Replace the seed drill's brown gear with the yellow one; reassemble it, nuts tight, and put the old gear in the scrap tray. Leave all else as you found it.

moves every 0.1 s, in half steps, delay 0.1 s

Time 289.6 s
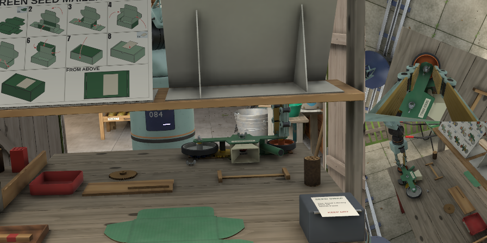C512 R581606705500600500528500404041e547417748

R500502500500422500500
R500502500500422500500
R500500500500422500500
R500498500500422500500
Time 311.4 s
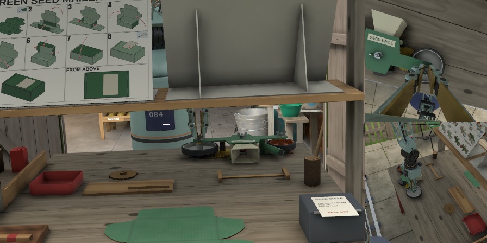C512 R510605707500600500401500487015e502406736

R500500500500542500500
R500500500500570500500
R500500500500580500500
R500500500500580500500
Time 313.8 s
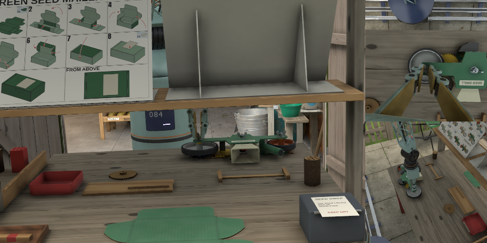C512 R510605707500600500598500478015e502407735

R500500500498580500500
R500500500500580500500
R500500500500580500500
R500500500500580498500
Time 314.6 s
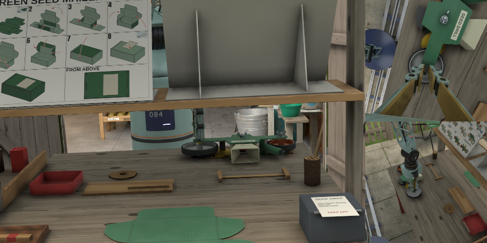C512 R510605707500600500509500400015e502407735

R500500500500580498500
R500500500500580500500
R500500500500580502500
R500500500500580500500
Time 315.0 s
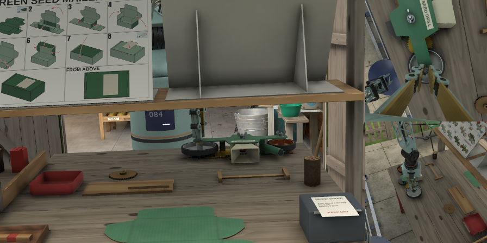C512 R510605707500600500450500413015e502407735

R500500500500580498500
R500500500500570500500
R500500500500538502500
R500500500500510500500
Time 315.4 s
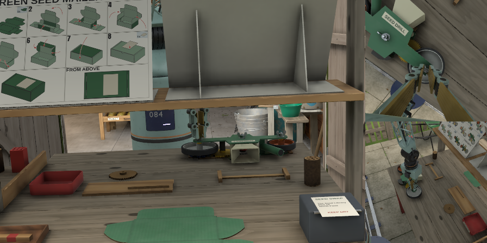C512 R510605707500600500412500453015e502407735

hold
hold
R500500500500494500526
R500500500500486500500
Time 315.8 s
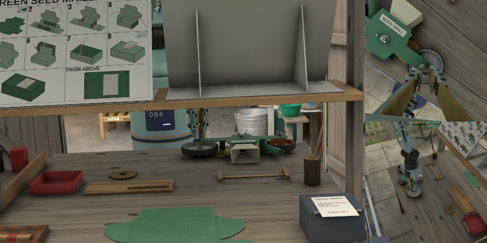C512 R510605707500600500412500453015e502407735

R500500500500474500500
R500500500500462500500
R500500500500444500500
R500500500500428500500
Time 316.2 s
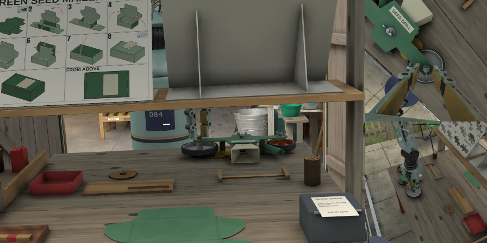C512 R510605707500600500425500434041e502407735

R500500500500422500500
R500500500500422500500
R500500500500422500500
R500500500500422500500
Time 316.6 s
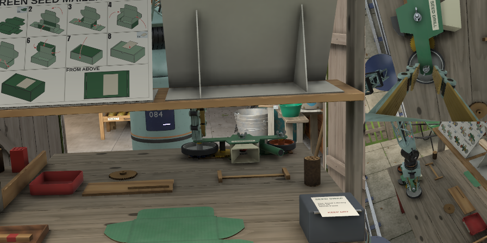C512 R510605707500600500476500403041e502407735

R500500500500424500500
R500500500500422500500
R500500500500422500500
R500500500500424500500
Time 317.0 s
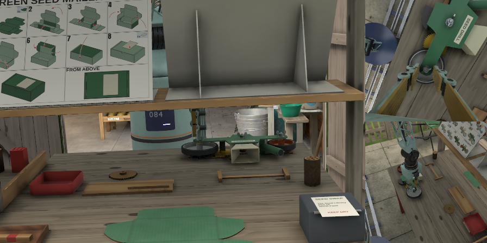C512 R510605707500600500542500409041e502407735

R500500500500422500500
R500500500500422500500
R500500500500422500500
R500500500500422502500
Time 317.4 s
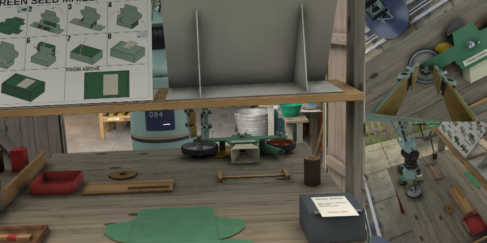C512 R510605707500600500582500443041e502407735

R500500500500422502500
R500500500500422500500
R498500500500422500500
R500500500500422500500
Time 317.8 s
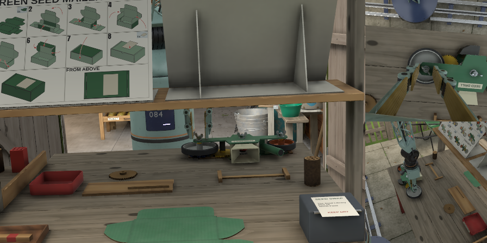C512 R510605707500600500600500508041e502407735

R500500500500424500500
R500500500500424500500
R500500500500424500500
R500500500500422500500
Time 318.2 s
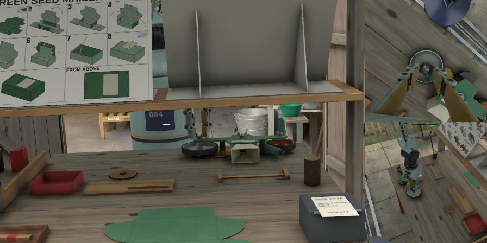C512 R510605707500600500583500556041e502407735

R500500500500422500500
R500500500500422500500
R500500500500422500500
R500500500500422500500
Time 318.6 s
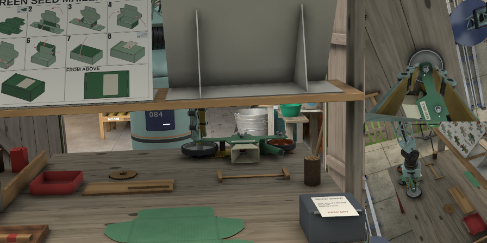C512 R510605707500600500536500593041e502407735

R500500500500422500500
R500500500500422502500
R500500500500422502500
R500500500500424500500
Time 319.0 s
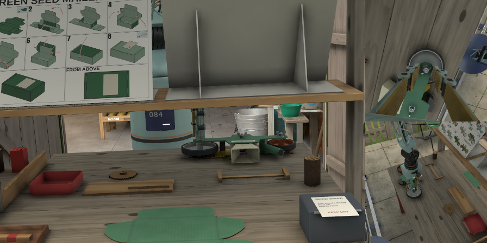C512 R510605707500600500476500597041e502407735

R500500500500422500500
R500500500500422500500
R500500500500422500500
R500500500500422500500
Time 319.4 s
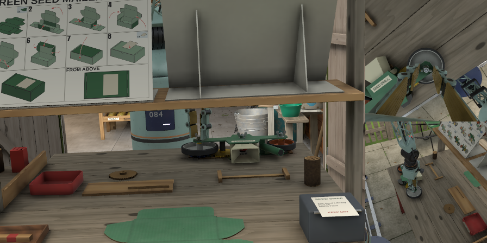C512 R510605707500600500425500566041e502407735

R500500500500424500500
R500500500500424500500
R500500500500422500500
R500500500500432500500
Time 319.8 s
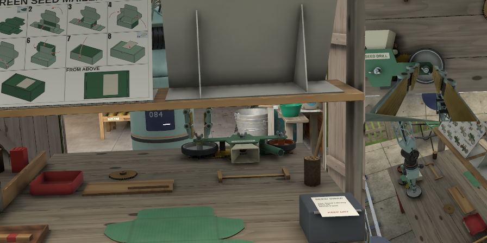C512 R510605707500600500401500512041e502407735

R500500500500462500500
hold
hold
R500500500500502500460
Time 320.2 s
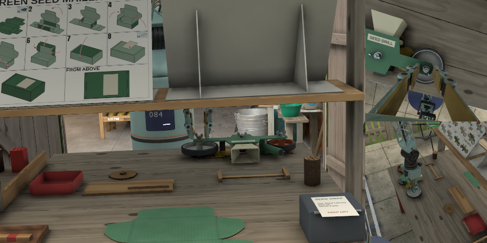C512 R510605707500600500401500487041e502407735

hold
hold
hold
hold
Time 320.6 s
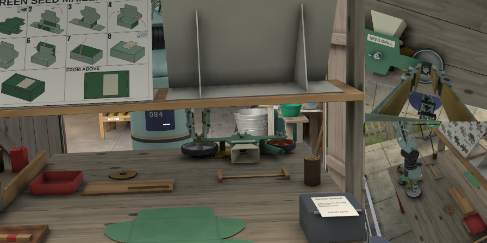C512 R510605707500600500401500488023e502407735

hold
hold
R500500500500524500500
R500500500500558500500
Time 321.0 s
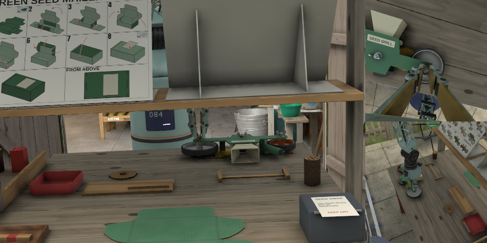C512 R510605707500600500400500496015e502407735

R500500500500576500500
R500500500500580500500
R500500500500580500500
R500500500500582500500
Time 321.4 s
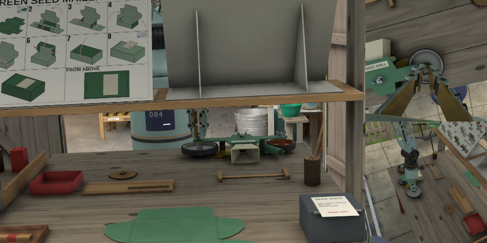C512 R510606707500600500415500553015e502407735

R500500500500582500500
R500500500500580500500
R500500500500580500500
R500500500500580500500
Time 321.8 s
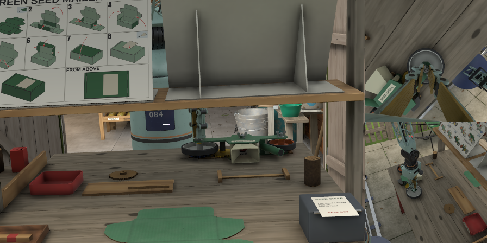C512 R510606707500600500463500593015e502407735

R500500500498580500500
R500500500498580500500
R500500500500580500500
R500500500500580500500
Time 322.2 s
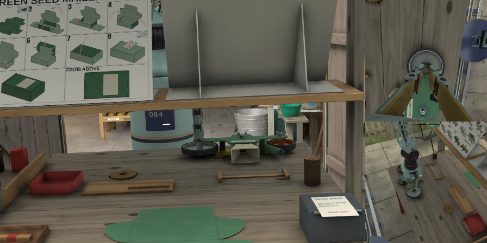C512 R510606707500600500516500599015e502407735

R500500500500580498500
R500500500500580500500
R500500498500580502500
R500500500500582500500
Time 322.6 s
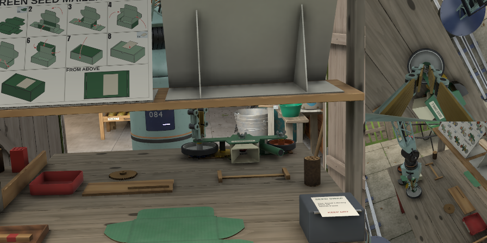C512 R510606707499600500576501565015e502407735

R500500500500582498500
R500500498500580500500
R500500498500580502500
R500500500498580500500
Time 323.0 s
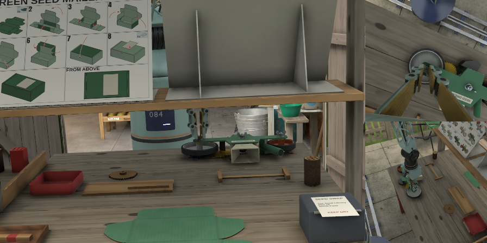C512 R510606707500600500600500509015e502407735

R500500500498582500500
R500500498500582500500
R500500498502582498500
R500500500500582500500
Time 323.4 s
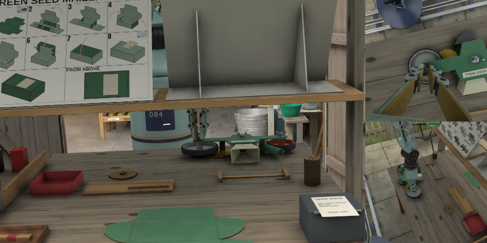C512 R510606707500600501586500449015e502407735

R500500500498582502500
R500500500498580500500
R500500500500580498500
R500500500500582498500
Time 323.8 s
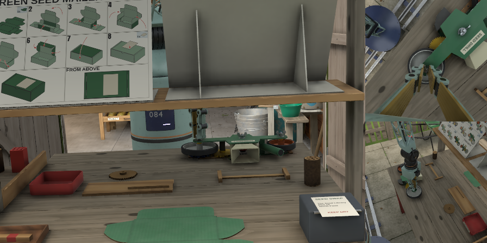C512 R510606707500600500548500412015e502407735

R498500500500582500500
R500500500500582500500
R500500500500582500500
R500500500500582500500
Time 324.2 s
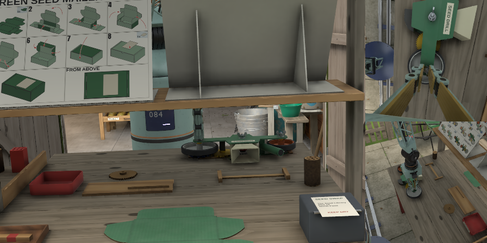C512 R510606707500600500479500402015e502407735

R500500500500580498500
R500500500500582500500
R500500500500582502500
R500500500500580500500
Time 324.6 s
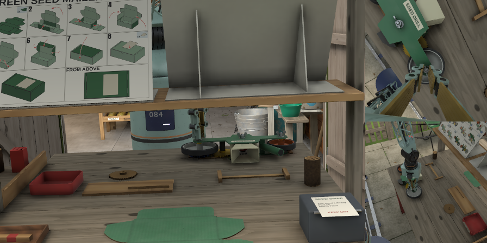C512 R510606707499600500431500427015e502407735

R500500500500556498500
R500500500500522500500
hold
R500500500500500500500
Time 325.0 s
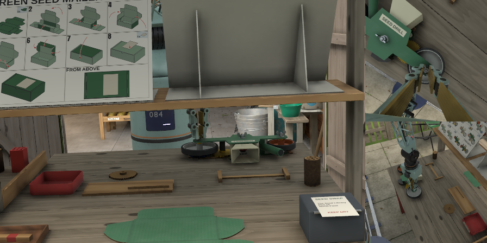C512 R510606707500600500412500453015e502407735

hold
hold
R500500500500494498526
R500500500500486500500
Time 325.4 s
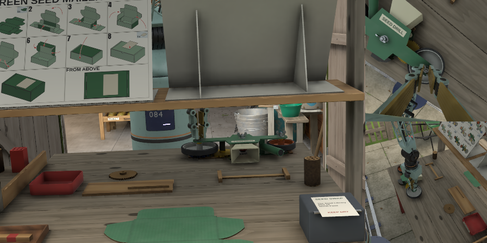C512 R510606707500600500412500452015e502407735

R500500500500474502500
R500500500500462500500
R500500500500444500500
R500500500500430500500
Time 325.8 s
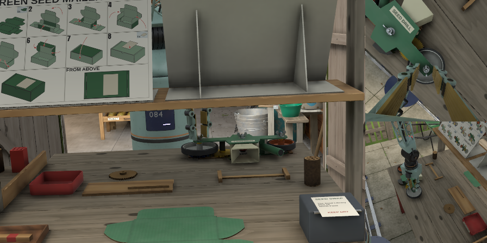C512 R510606707500600500426500433041e502407735

R500500500500424500500
R500500500500422500500
R500500500500422500500
R500500500500422500500
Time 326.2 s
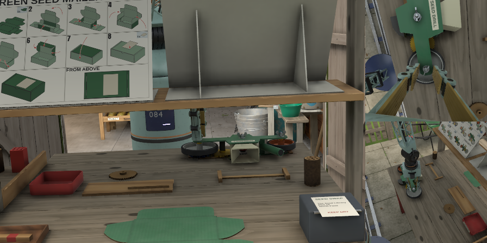C512 R510606707500600500483500401041e502407735

R500500500500422500500
R500500500500422500500
R500500500500422500500
R500500500500422500500
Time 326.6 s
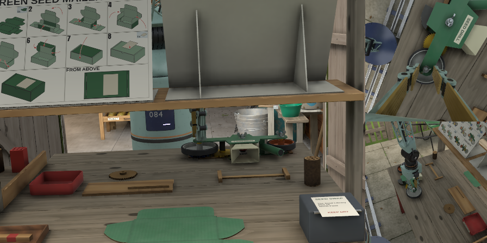C512 R510606707500600500536500407041e502407735

R500500502500424500500
R500500502500424500500
R500500500500422500500
R500500498500422500500
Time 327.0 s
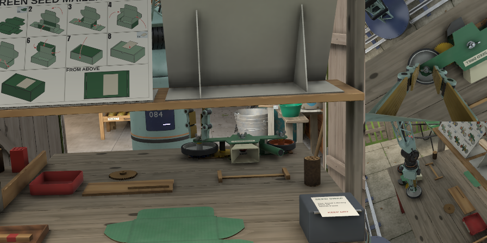C512 R510606707500600500582500443041e502407735

R500500500500424500500
R498500500500422500500
R500500500500422500500
R500500500500424500500
